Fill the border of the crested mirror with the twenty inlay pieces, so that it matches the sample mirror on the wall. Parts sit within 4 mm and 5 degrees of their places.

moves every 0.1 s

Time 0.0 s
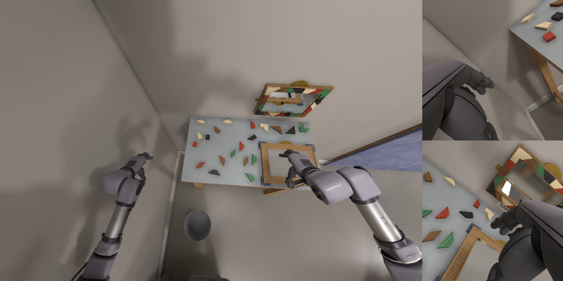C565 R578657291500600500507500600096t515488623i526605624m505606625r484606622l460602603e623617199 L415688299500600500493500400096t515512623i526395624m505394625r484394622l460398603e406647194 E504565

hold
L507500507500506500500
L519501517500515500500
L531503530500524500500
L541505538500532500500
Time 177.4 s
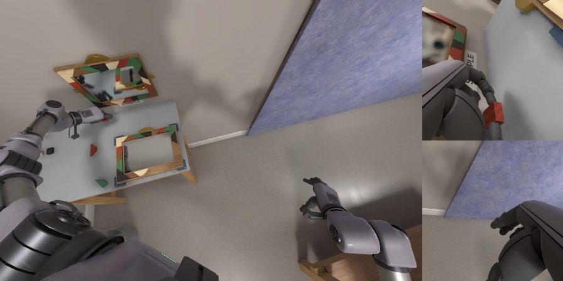C567 R592657259500600500543500590096t515488623i526605624m505606625r484606622l460602603e600617158 L347681363487590542412509454013t515474608i522437610m505455563r488458556l472460551e363600272 E525567

B477481501
B473477501
B478481501
B489491500
hold
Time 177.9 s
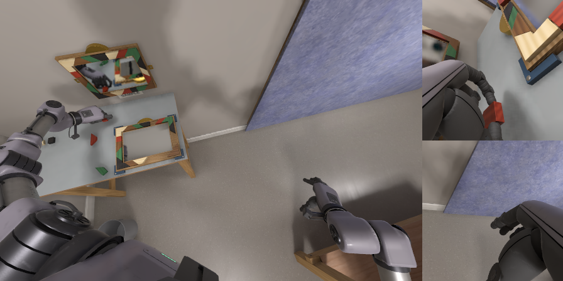C567 R592656258500600500543500590096t515488623i526605624m505606625r484606622l460602603e601617158 L347682362487590542412509454013t515474608i522437610m505455563r488458556l472460551e363600272 E525567

hold
hold
hold
hold
hold
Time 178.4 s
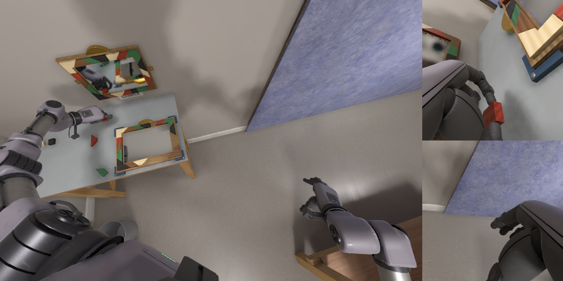C567 R592656258500600500543500590096t515488623i526605624m505606625r484606622l460602603e601617157 L347681363487590542412509454013t515474608i522437610m505455563r488458556l472460551e363600272 E525567

hold
Lt503489496i499513493r500499500
hold
hold
L505497507500495500500
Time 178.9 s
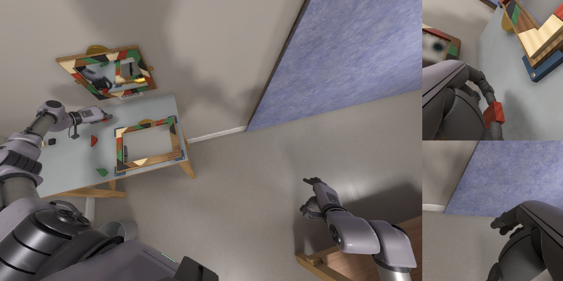C567 R592656258500600500543500590096t515488623i526605624m505606625r484606622l460602603e601617157 L347681363487590542412509453013t516474608i522437610m505455562r488457556l472460551e363600272 E525567

L510494513500489500500
L516493519500485500500
L518494520499482500500
L518494518500483500500
L518494514501485500500
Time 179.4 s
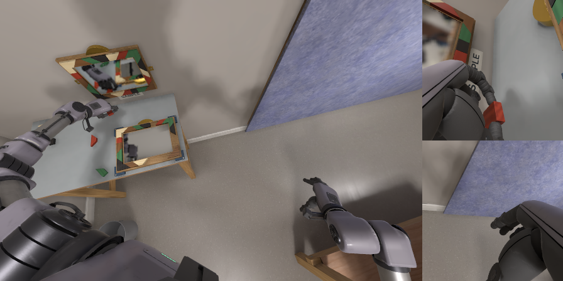C567 R592656258500600500543500590096t515488623i526605624m505606625r484606622l460602603e601617157 L355678372476590535429508430013t516474608i522437610m505455562r488457556l472460551e361598269 E525567

L516496511501486500500
L518496508501486500500
L519497505501486501500
L519498502501486501500
L523498497501483500500
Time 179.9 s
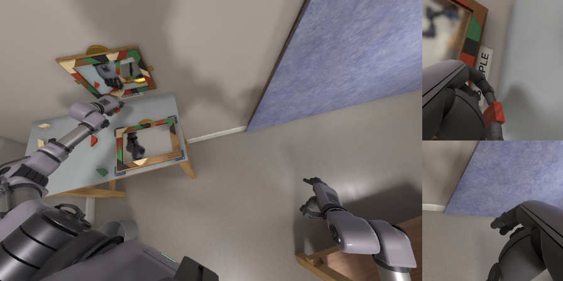C567 R592656258500600500543500590096t515488623i526605624m505606625r484606622l460602603e601617157 L365676374467590528449508415013t516474608i522437610m505455562r488457556l472460551e363607264 E525567

L527499491501481500500
L531500483500480501500
L533500476500480501500
L535501468501480500500
L537502460501479500500
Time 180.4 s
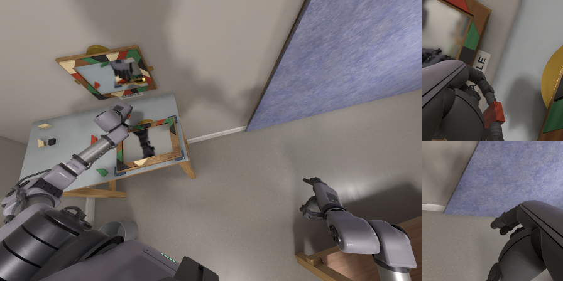C567 R592657258500600500543500590096t515488623i526605624m505606625r484606622l460602603e601617157 L382676361459590516483509402013t516474608i522437610m505455562r488457556l472460551e367618256 E525567

L539503451500480500500
L542504445499480500500
L543506439499480500500
L545507433499480500500
L545508429499480500500
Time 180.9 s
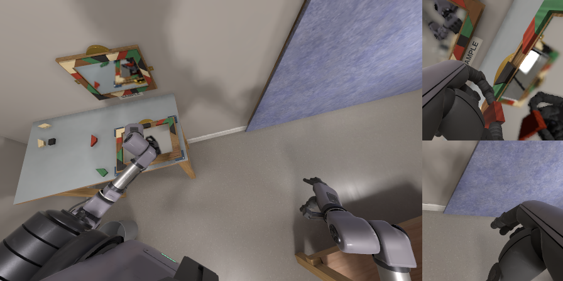C567 R592656258500600500543500590096t515488623i526605624m505606625r484606622l460602603e601617157 L402678333457590502516510402013t516474608i522437610m505455562r488457556l472460551e388642235 E525567

L545508428498480500500
L540507437498483500500
L531505451498487501500
L516503474
L505502491
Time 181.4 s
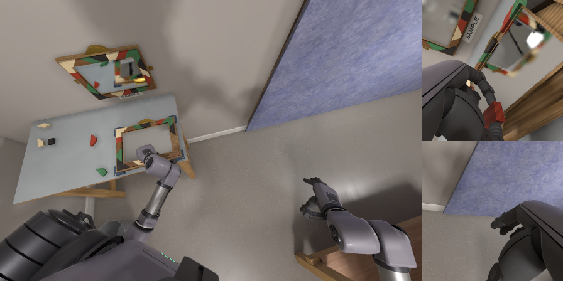C567 R592656258500600500543500590096t515488623i526605624m505606625r484606622l460602603e600617157 L419680304457590490541510409013t516474608i522437610m505455562r488457556l472460551e425651210 E525567

L500501500499500500500
L500501500
L501503500498500499500
L502507499495501499500
L502510500492502499500
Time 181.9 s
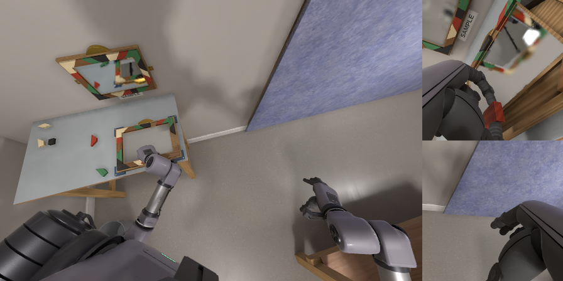C567 R592657258500600500543500590096t515488623i526605624m505606625r484606622l460602603e601617157 L420682303458590486540505409013t516474608i522437610m505455562r488457556l472460551e425651211 E525567

L502511500493502498500
L500509501495501499500
L499508500
L500507500
L500504502
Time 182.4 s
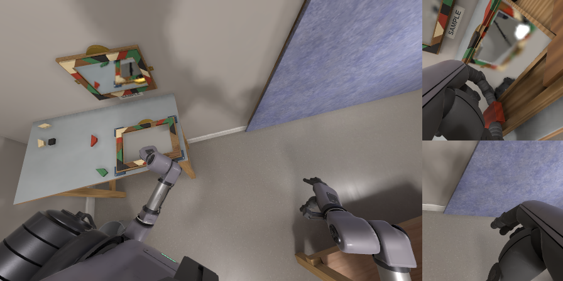C567 R592657258500600500543500590096t515488623i526605624m505606625r484606622l460602603e601617157 L420686303459589481539499408013t516474608i522437610m505455562r488457556l472460551e425652213 E525567

L499502503
hold
hold
L500502499506500501500t501492497i499509496
L500503498510500502500t501498499i500503499
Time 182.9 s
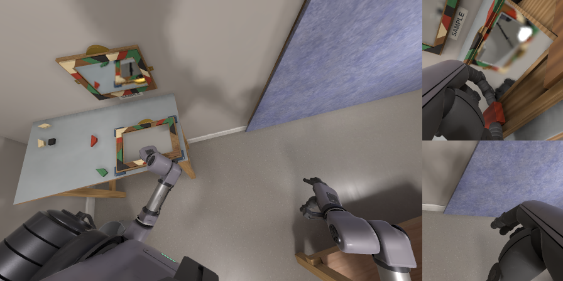C567 R592657258500600500543500590096t515488623i526605624m505606625r484606622l460602603e601617157 L420687304458590486539504408013t516474609i522437610m505455562r488457556l472460551e424652212 E525567

L500503498508500502500t500501500i500499500
hold
Lt500502500i500499500
L499500499i500499500
L500496499t500504500i500496500
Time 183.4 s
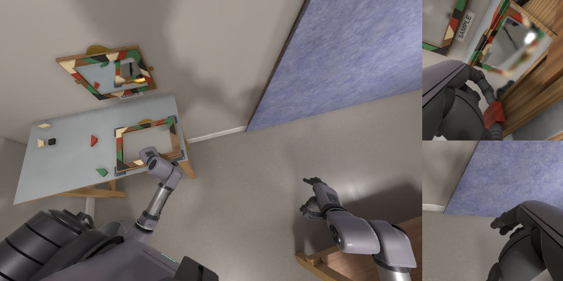C567 R592657258500600500543500590096t515488623i526605624m505606625r484606622l460602603e601617157 L419687304457590490539509408016t515476608i522436609m505455562r488457556l472460551e425651209 E525567

L499492500t501507501i501490500m500501504r500501503l500501503
L496487500t500508500i501489500m500502507r500501505l501502505
L493485499499500500500t500504500i501493500m500502507r500501505l501502506
L495490498t500500499i500498500m500500506r500501505l500501505
L498496500t500498500m500499505r500501504
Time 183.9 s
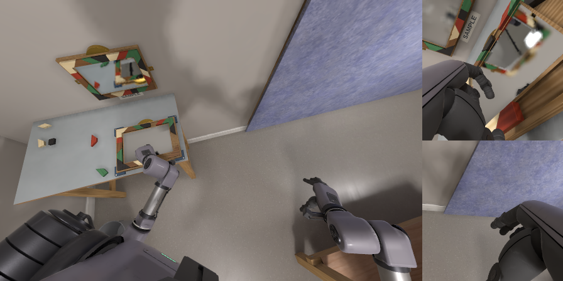C567 R592656258500600500543500590096t515488623i526605624m505606625r484606622l460602603e601617157 L417681303457590490539508408027t516483608i523425610m505457571r488459562l473462558e423651209 E525567

Lr500502504l500500502
hold
Lm500500501r500501502 B500501500
B497507500
B491518500
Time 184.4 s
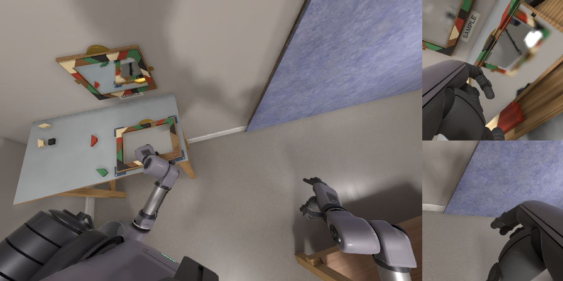C567 R592656258500600500543500590096t515488623i526605624m505606625r484606622l460602603e601617157 L418681303457590489539508408026t516482608i523425610m505457574r489460566l473462559e423651210 E525567

B485532500
B480543500
B476551500
B475555501
B474556501
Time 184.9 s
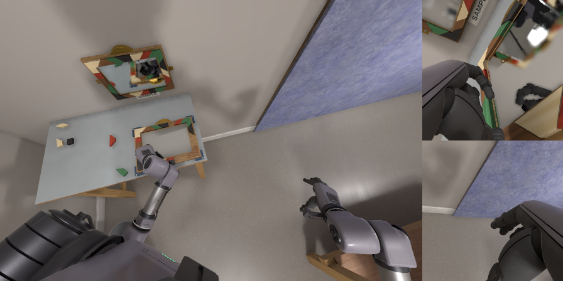C567 R592656258500600500543500590096t515488623i526605624m505606625r484606622l460602603e604617157 L418681303457590489539508408026t516482608i523425610m505457574r489460566l473462559e426651210 E525567

B475553500
B478546500
B483537500
B489525500
B495512500
